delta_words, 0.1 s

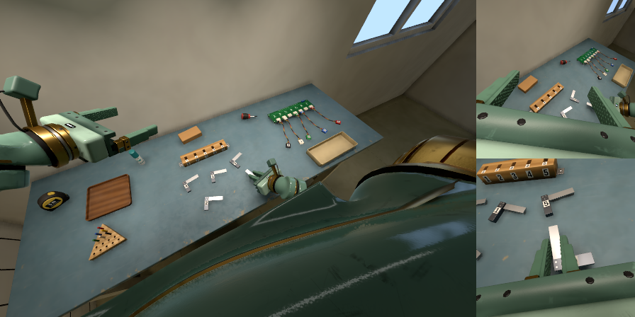R 67 623 316, -54 62 57, 73 1 69, 15. L -246 259 270, 37 41 83, 90 6 -43, 110. Camera 656, 0 84 54, 100 0 0

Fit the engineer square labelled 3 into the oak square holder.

R left 3 up 16 away 2 tipnear 1 ccw 6 tipleft 3 close 15 L right 17 down 35 away 3 tipaway 2 cw 4 tipleft 5 close 40
